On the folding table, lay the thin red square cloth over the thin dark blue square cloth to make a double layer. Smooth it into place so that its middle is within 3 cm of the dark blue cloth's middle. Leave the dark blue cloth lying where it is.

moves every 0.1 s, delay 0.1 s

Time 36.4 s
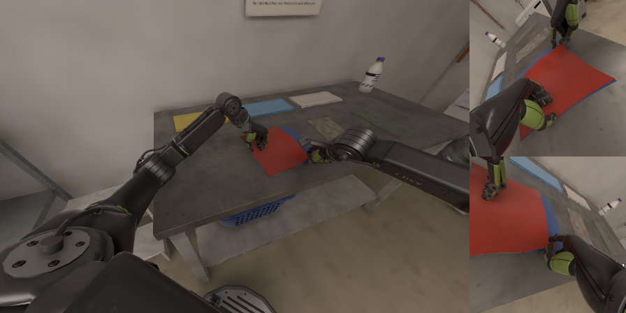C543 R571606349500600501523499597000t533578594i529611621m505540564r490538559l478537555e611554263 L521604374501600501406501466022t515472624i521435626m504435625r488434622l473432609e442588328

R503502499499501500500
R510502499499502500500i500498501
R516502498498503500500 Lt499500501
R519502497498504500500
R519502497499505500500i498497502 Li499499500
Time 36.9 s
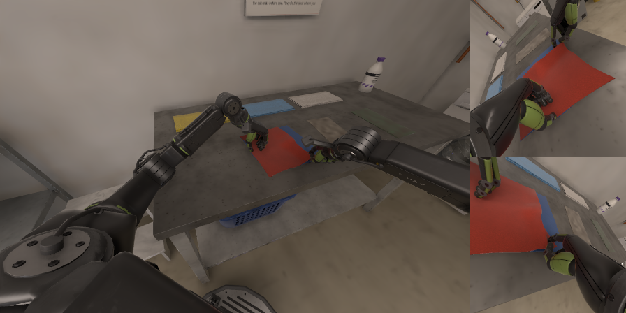C543 R575606349500600501525499597000t533578594i531611621m505540564r490538559l478537555e612555261 L521604374501600501406502466022t515472624i521435626m504435625r488434622l473432609e442588328

R519502498499504500500i497496502
R516497498498503500500
R510489498498503500500 Lt500502500
R504479499i497497501
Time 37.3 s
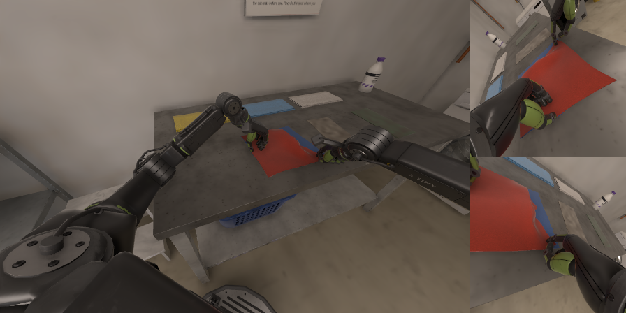C543 R582605349500600501530499596000t533578594i530610622m505540564r490538559l478537555e614554259 L521604374501600501406501466021t515471625i520434626m504435625r488434622l473432609e442588328

R500469499i500501499 Li501500500
R499471499i501502499
R499484499
hold
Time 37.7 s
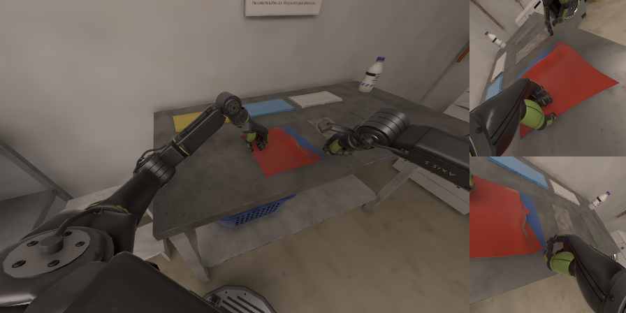C543 R582595348500600500531500595000t533578594i528609622m505540564r490538559l478537555e614549258 L521604374501600501406501466021t515471624i521435626m504435625r488434622l473432609e442588328

Lt500502500
Li500500499
R495500508500499500500
R484502526500496500500
R475503540500494500500 Li500498500m500499500r500502500l500502500
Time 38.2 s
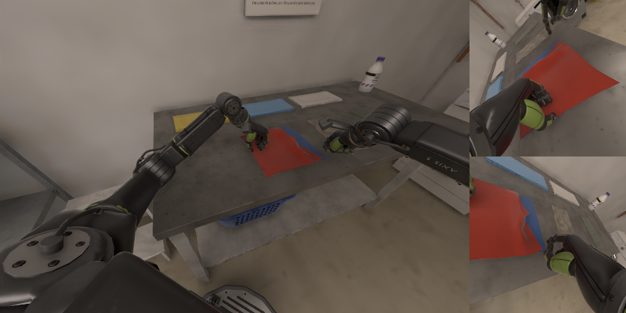C543 R581594350500600500531500595000t533578594i529610622m505540564r490538559l478537555e613549260 L521604374501600501406501466022t515472624i521435625m504435625r488434622l473432609e442588328

R471503545501494500500 Lt501496499i500501500m500501500r500505500l500504500
R472503544501494500500 Lt501491498i500503500r500504500
R473503544501494500500 Lt501486496i499507499m500503499
R478506535501495500500
